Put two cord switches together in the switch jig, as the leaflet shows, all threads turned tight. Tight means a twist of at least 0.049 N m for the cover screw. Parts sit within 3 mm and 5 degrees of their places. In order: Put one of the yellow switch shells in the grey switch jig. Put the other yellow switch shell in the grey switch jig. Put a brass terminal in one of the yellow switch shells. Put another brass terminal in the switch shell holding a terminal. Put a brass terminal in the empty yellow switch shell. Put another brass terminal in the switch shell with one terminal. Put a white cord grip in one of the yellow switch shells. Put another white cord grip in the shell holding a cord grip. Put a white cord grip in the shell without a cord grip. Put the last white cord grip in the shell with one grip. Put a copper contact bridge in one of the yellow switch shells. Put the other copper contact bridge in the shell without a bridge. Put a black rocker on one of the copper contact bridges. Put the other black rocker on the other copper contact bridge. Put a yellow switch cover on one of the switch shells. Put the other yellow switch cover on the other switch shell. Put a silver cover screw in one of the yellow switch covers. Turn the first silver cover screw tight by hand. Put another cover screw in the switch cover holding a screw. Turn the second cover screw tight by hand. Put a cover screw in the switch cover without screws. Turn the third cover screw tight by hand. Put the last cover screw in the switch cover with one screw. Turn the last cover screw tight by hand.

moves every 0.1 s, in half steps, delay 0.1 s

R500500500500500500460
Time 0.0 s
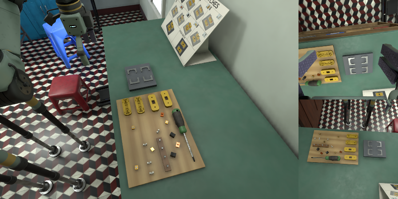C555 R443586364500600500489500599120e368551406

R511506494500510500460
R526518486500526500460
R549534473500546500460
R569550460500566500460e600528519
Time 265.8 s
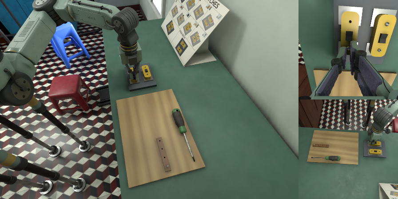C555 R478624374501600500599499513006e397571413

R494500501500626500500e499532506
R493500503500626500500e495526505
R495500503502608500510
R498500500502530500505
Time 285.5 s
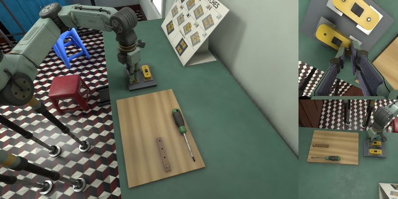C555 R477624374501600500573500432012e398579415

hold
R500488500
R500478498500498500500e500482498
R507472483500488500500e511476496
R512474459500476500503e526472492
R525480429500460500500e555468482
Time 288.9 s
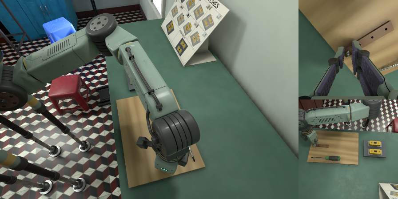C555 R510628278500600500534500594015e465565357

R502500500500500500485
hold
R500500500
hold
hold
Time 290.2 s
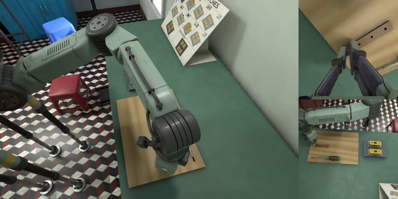C555 R510625278500600500534500594006e465564357

R492452525
R481452562
R469460598e451478584
R460476619e436484602
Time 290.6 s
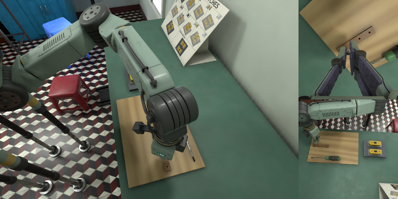C555 R507616290501600500534500594006e458559367

R458488629e428492604
R456496631e420500601
R456500633e415506596
R456502633e410510587
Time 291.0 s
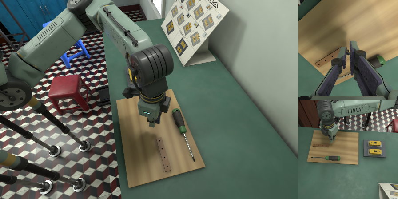C555 R498614316501600499534500594006e442558387

R458502633e405512581
R458500629e404516570
R458500629e401518564
R458500633e399518555
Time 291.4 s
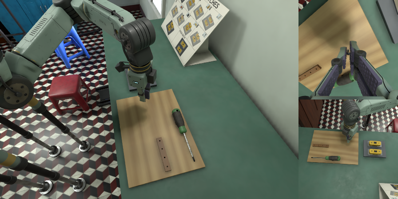C555 R489614342501600499534500594006e422561403

R458502631e400518546
R458502629e401520538
R458504631e402522532
R459506623e414522523
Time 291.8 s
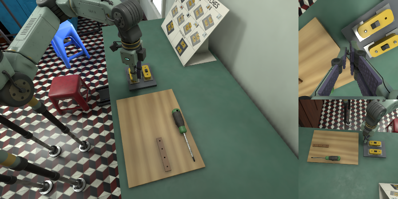C555 R480614369501600499534500594006e401566411

R463512614e425522517
R471520587
R482526554
R492522527
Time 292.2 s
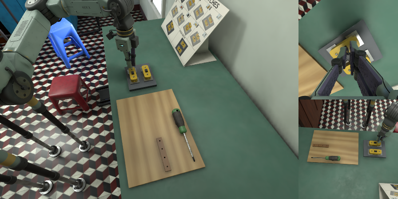C555 R474618387500600499534501594006e389571414

R499512508
hold
hold
hold
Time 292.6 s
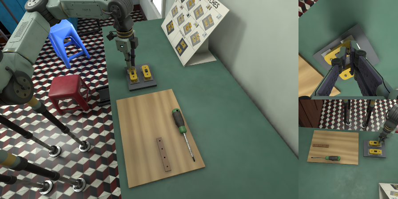C555 R474619388500600500534500594006e388571414

R500500500
R500502502
hold
R498504502498500498500
R498506500
R500508500
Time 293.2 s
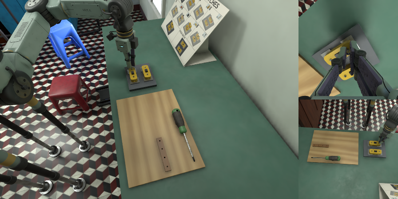C555 R473620389501600499534500594006e387572415

hold
R500504500
hold
hold
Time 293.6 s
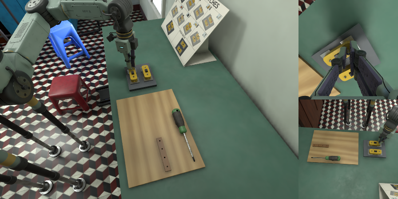C555 R474621389501600499534500594006e387573415

R500504498
R500508498
R500510500
R500508500
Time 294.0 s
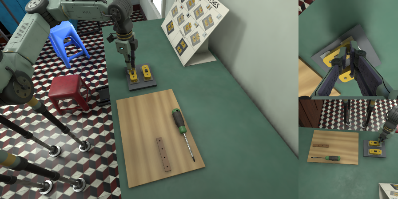C555 R474622388501600499534500594006e387574415

R500508500
R500508500500508500500
R502504502500544500500e502504500
R503500505502586500500
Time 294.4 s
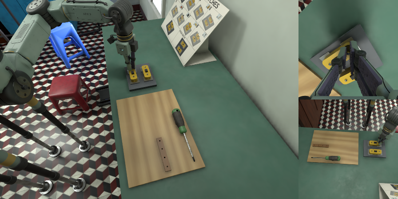C555 R474624389501600499544500590006e387575415

R505500505502610500500e508520503
R505502505502614498500
R505502505500614498500e506524503
R504500503502596498510
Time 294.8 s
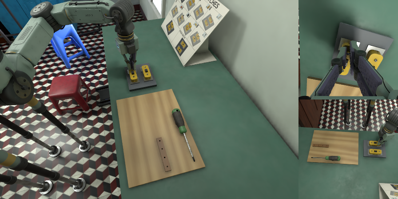C555 R475624389501600499594499533006e389580416

R502500502502522500506e502502500
R496502499500436500500e492486499
R494502497498386502500
R495502493498374502500e492474497
